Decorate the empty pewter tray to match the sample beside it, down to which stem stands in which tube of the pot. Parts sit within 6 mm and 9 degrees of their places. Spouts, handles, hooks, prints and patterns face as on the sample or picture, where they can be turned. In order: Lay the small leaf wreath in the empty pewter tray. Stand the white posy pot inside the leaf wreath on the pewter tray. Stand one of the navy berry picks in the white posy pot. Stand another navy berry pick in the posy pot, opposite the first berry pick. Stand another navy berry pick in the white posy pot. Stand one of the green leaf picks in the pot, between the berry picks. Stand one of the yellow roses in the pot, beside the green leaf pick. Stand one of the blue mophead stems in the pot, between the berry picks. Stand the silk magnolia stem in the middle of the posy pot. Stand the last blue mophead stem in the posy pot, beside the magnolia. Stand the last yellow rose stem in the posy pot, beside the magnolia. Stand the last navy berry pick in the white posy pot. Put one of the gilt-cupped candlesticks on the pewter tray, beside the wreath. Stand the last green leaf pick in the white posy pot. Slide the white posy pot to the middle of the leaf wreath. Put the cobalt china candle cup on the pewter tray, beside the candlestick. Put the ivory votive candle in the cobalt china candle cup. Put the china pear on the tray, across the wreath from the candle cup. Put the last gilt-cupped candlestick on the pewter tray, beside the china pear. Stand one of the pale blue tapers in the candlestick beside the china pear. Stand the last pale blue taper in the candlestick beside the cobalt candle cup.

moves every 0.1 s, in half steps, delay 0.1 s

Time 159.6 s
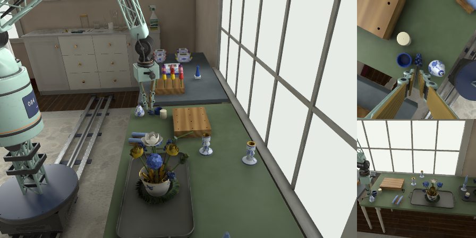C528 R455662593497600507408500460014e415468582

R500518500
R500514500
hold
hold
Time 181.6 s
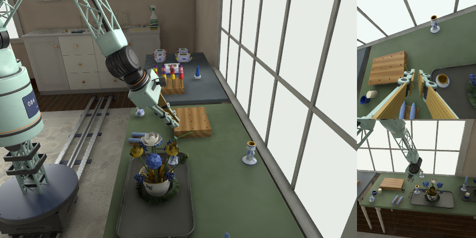C528 R493635495549581532492540409012e398466499

R497534528507478469500
R497534530504478467500
R499538530504478467500
R503538530504478467500
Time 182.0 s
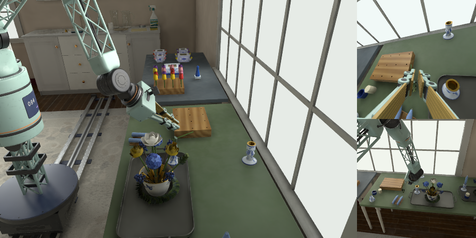C528 R493642501560569542515541410012e401477491

R509542529506480467500
R511542529505482469500
R511540525503488477500
R508532521503494488500
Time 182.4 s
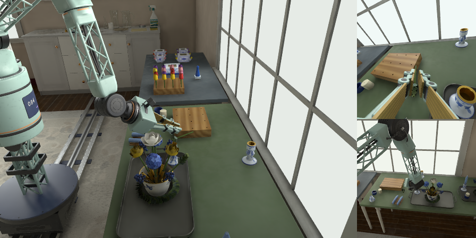C528 R495650507566555551534538414012e406492485

R506520513
R503510508
hold
hold
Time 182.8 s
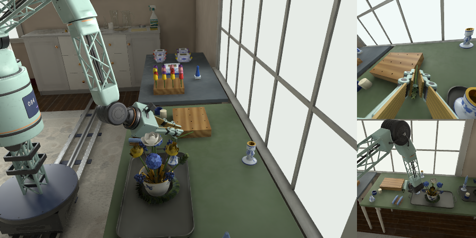C528 R496653509567554552535538415012e408496485

hold
R504512502502500498500
R509522505
R511530511502500498500
R510528515
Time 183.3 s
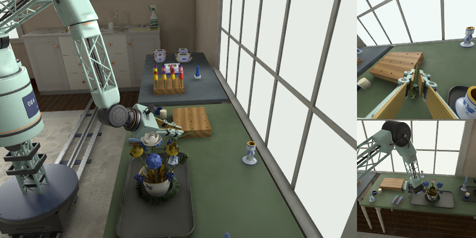C528 R497656509567553552536538415012e409500485

R510526515
R508520513
R505514509
R503512506
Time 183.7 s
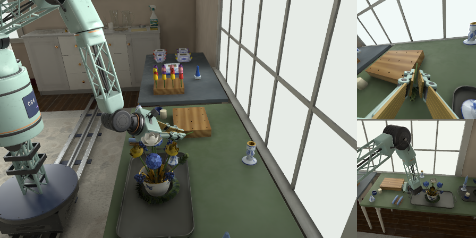C528 R499661512567552552536538415012e412504486

R502506504
hold
hold
R500500500500500500488
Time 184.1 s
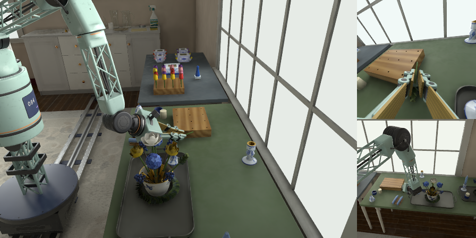C528 R499662513568552552536538415012e412505486

hold
hold
hold
hold
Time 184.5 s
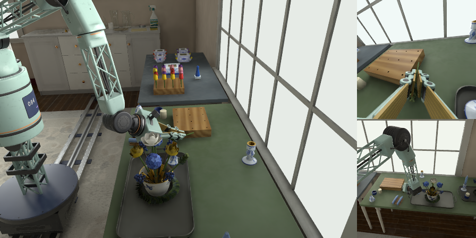C528 R499662513568552552536538415004e412505486

hold
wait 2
R500486500
R498472498
R489452493504504502500
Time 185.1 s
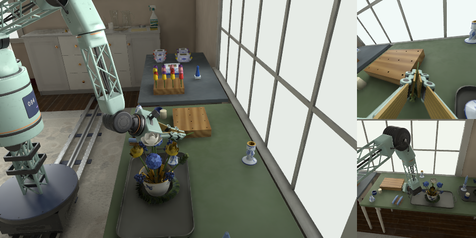C528 R499660513568552552536538415004e412503487

R481442488510508503500
R472440483521512504500
R467446480529516507500
R467458480535518506500
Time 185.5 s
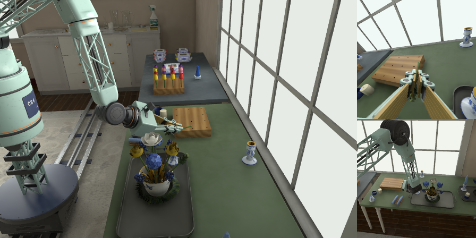C528 R495649510570549551528547416004e406493484

R470464481535518506500
R474472481535518506500
R471476479535518506500
R469480477535518508500
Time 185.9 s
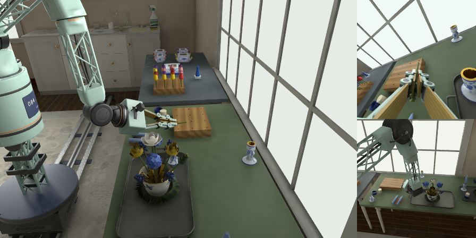C528 R488642506575541551513567427004e401492478

R469482477535518508500
R467484476535516508500
R467488474535516508500
R467490472535516508500
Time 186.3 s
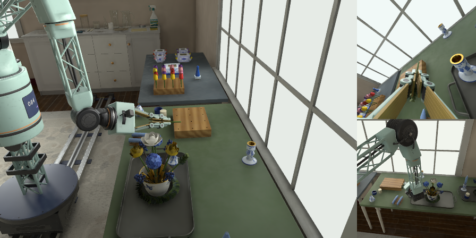C528 R482638501580534550499584445004e397494471

R467492474535516508500
R465492474535516508500
R465492474535514508500
R465494472535514508500
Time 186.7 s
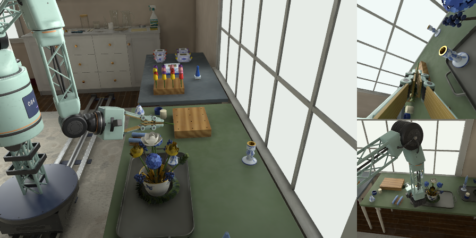C528 R474636495584527547488594469004e392496464

R466496470535514508500
R466496470535514508500
R465498472535512508500
R463500472535512510500
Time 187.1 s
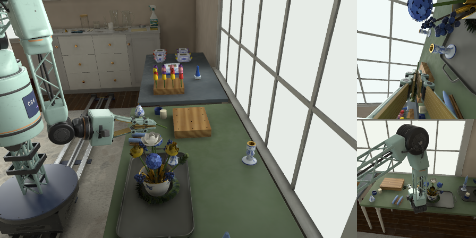C528 R467635489587521544479598495004e387500457

R464500470535512508500
R464498468535512508500
R464500468535514508500
R464500468535514510500
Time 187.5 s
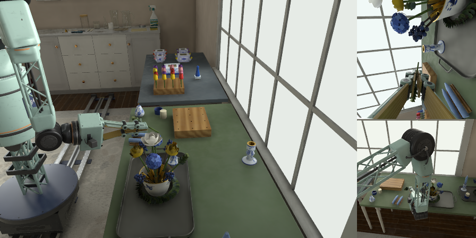C528 R459635483590516541473594522004e381503449

R466500468535512510500
R468500465537512508500
R468502463537512508500
R468502463535512508500
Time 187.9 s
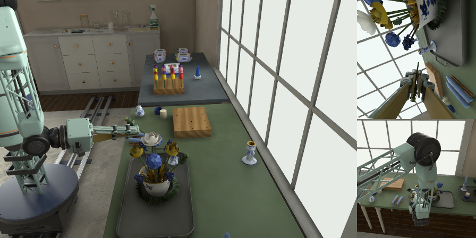C528 R452635476593513536470582549004e375507443

R469500461535512508500
R471500459535514508500
R473500457535514508500
R477500456535514506500
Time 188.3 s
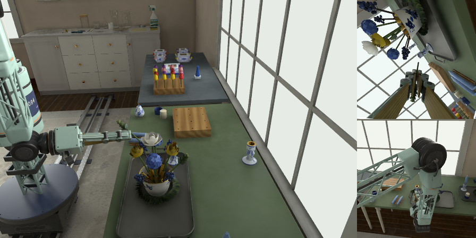C528 R446635467595510530471565571004e368509437

R481502454535514506500
R486502451537514506500
R490500449537514506500
R498500448535516506500
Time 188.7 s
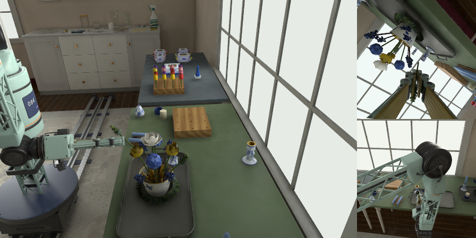C528 R442635457597508523476542588004e362511433

R504500447535516504500
R510502447535516504500
R516504442535516504500
R521506437530516503500
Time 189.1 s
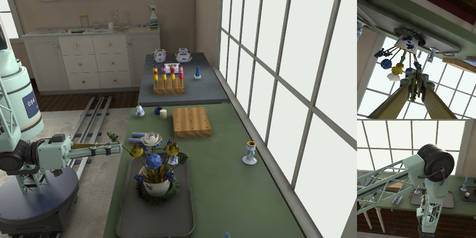C528 R443635446599506515484517597004e361513431

R527510435524516501500
R526514447516512500500
R524518465508508501500
R516516482
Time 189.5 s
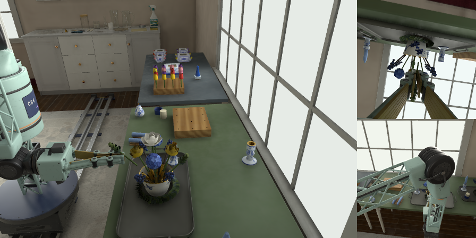C528 R448638434599504509491500600004e362516431

R509510495
hold
hold
hold
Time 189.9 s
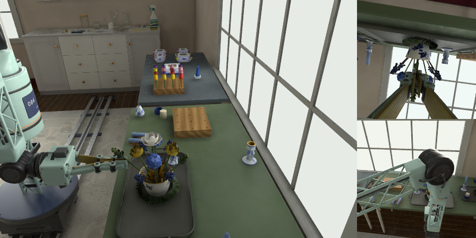C528 R450639433600505507493500600004e363517431

hold
R502502502500500502500
R502504504499500508500
R502504504497500510500
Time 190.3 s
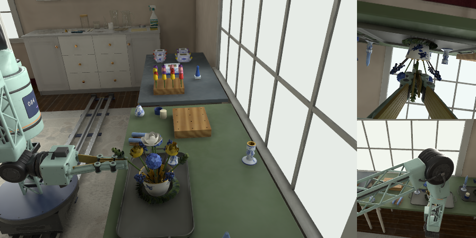C528 R450640433599507507493500600004e363516432

R504504502
R506508501
R506510501
R504508500
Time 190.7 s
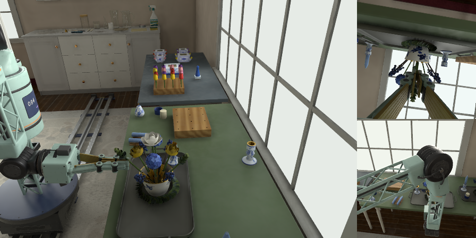C528 R451641434599510508492501600004e364515432

R504506500
R506506499
R508510499
R508512499
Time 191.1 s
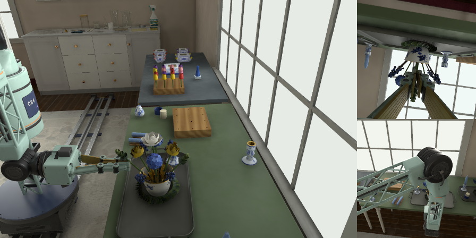C528 R452643433599510508492501600004e365517433

R508510501
R506508501
R506510501
R506510499
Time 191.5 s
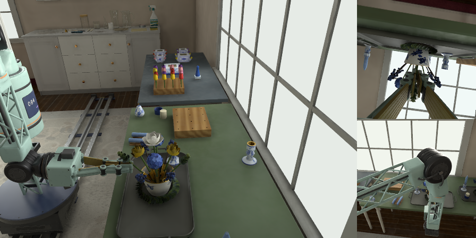C528 R454644434599510507493501600004e367518433

R508510501
R506510501
R506510499
R506510499
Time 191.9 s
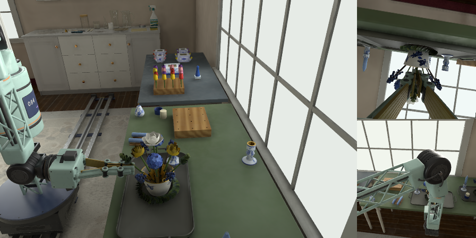C528 R455647434599510507493501600004e368521433

R508510499
R506508501
R506506501500502500511
R502504500
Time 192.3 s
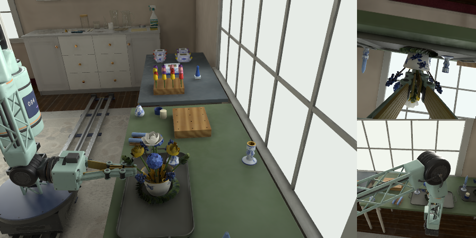C528 R457648434599510507493501600004e369522434

hold
hold
hold
hold
R490498499
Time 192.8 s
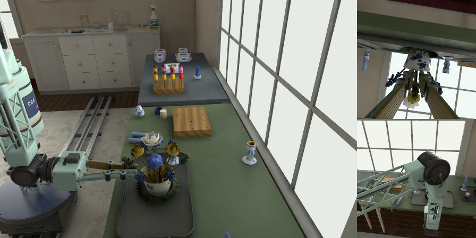C528 R457649434599510507493501600017e369523434

R478498498
R464496498
R455496497
R445492496
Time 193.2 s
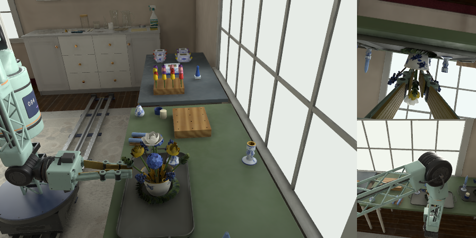C528 R450648433599510506494501600017e365522431

R443494496500498500514
R453496497500498504500
R470498499501500508540
R498500504499500512540
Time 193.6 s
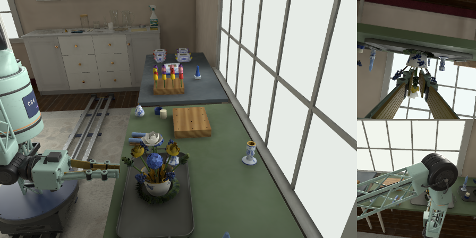C528 R440647433599512506494501600017e357518427

R525504507500500516540
R551508506500502522540
R565514507499504524540
R581522505498504518540
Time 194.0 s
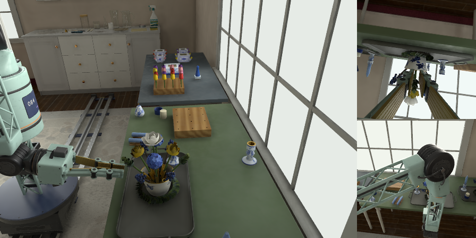C528 R449649434597525505495500600026e365510434

R589526504499502510540
R589528504500502504540
R579524505500502502540
R563520503500502500540
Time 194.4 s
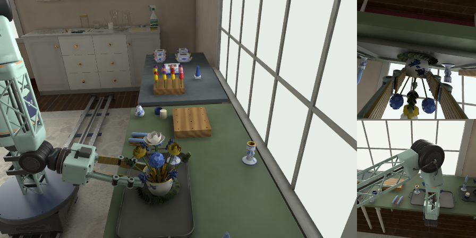C528 R467654435596529505495500600083e377513442

R546514501498502500540
R522506502498502500540
R508502501
hold
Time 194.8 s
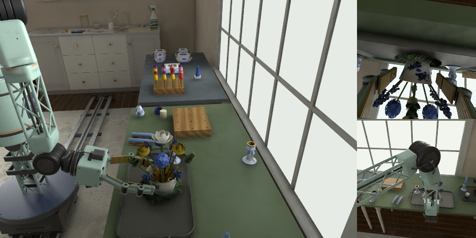C528 R473656435596529505495500600138e381515445

hold
R512504501500508500500
R527508503500514500500
R533510504500514502500
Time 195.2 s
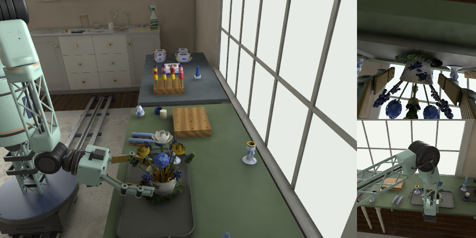C528 R476657435596529500500500600137e384515447

R525508503500512502500
R516504502500510500500
R512504503
R506502501500504500500
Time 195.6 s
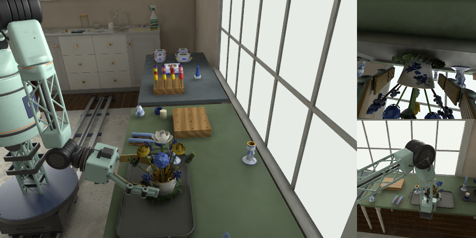C528 R480658436595529494506500600137e389516451

hold
hold
R500500500500500500470
hold
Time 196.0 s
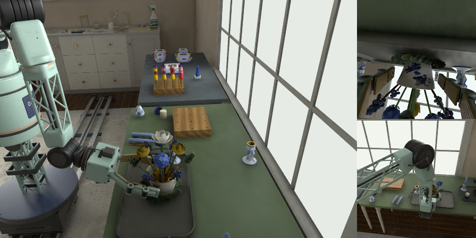C528 R480658436595530494507500600137e389516452

hold
hold
hold
hold
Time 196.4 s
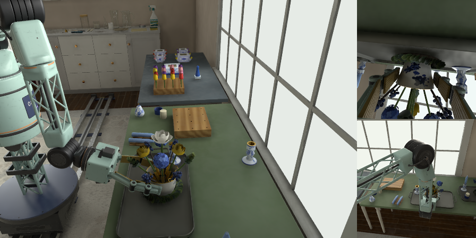C528 R480658436595530494507500600109e389516452

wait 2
R500498500
hold
R496496498500498500500
R490496497500494500500
R487496493500492500500
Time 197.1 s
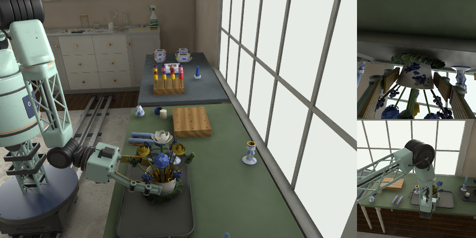C528 R479658436595530495505500600109e388516451

R487498493500492500500
R487498495500492498500
R487498495500494498500
R487500495500494500500
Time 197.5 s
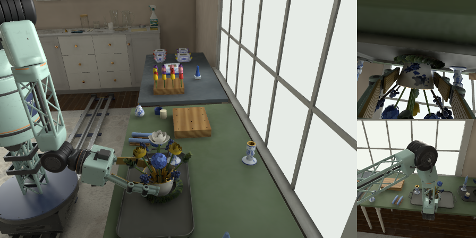C528 R477658434596530500500500600109e384516447

R487498495500494500500
R492498497
R498498500500498498500
R504498504
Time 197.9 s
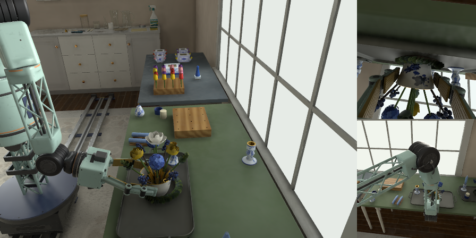C528 R475658434595530503497500600109e382516445

R508498503
R512498503500500500500
R512498503
R506498501
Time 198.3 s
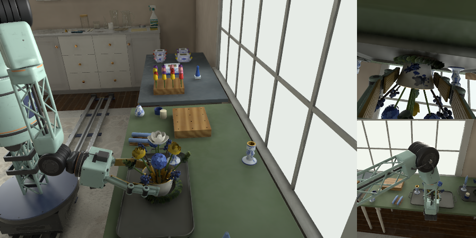C528 R477658435595530504496500600109e384516446

R502500502500500500528
hold
R500500500
hold
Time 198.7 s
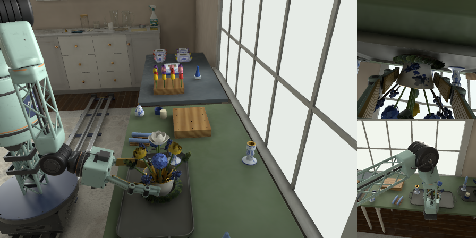C528 R478658435595530504496500600124e384516447

hold
hold
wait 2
R472492499
R443484498
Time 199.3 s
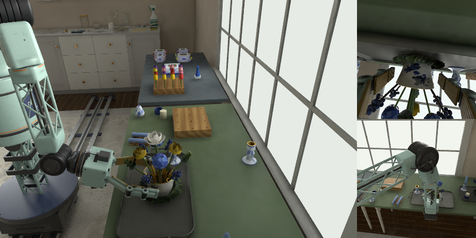C528 R477658435595530504496500600137e383516446

R427476498
R431480498
R431480498
R435480497
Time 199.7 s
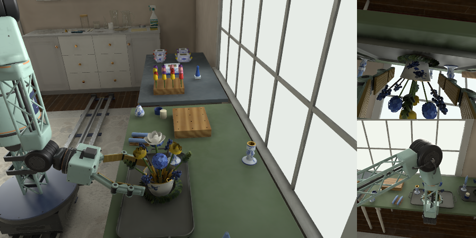C528 R463653434595530502497500600137e374510441

R460490501
hold
R500502502
hold
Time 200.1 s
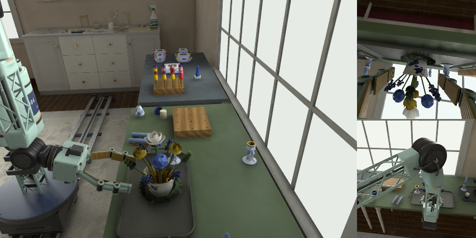C528 R456652434595530503497500600137e370509439

hold
hold
R523506493500492498500
R547510491500486498500
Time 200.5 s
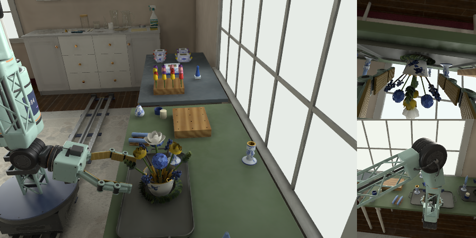C528 R456651434595530504496500600137e370509438

R560516493500488500500
R557514502
R553516504
R549516507
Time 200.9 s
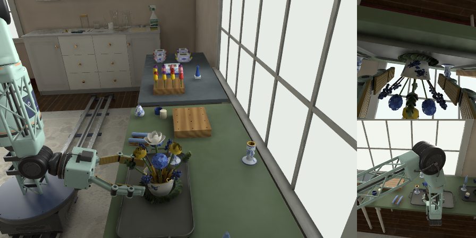C528 R468655433595529511489499599137e376514441

R543514505
R539512504
R532508502
R525506503
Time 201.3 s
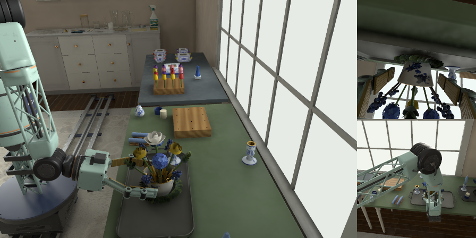C528 R477657434595529511489500599137e381518444

R516506502
R512504501
hold
hold
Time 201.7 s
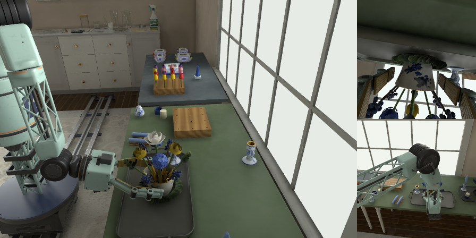C528 R481658434595529510489500599137e383519446

R500502500500500500467
hold
hold
hold
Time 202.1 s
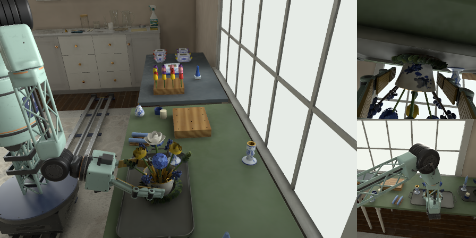C528 R481659434595529510489500599117e383519445

hold
hold
hold
hold
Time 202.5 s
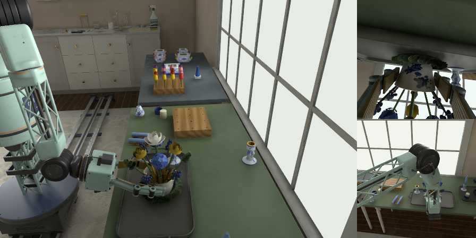C528 R481659434595529510489500599110e383519445

R500498500
R500498500500502500500
R496496500500506500500
R492496501500510500500
R490498501500512500500
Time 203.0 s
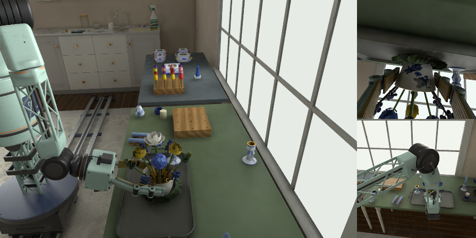C528 R480658435595529506493500600110e384518446

R492498501500510500500
R492498501500510500500
R490498501500510500500
R490498501
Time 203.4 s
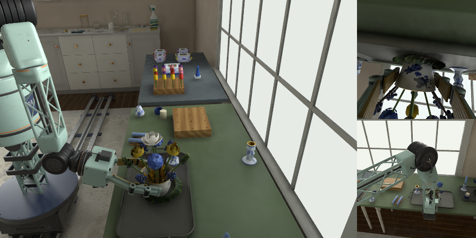C528 R478658435596529499502500600110e386517448

R488498499
R488498497500500500500
R490498497
R494498499
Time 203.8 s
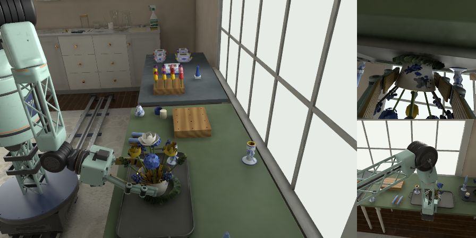C528 R476658434596530498503500600110e385516448

R498498500
R502498502
R508498501
R512498501
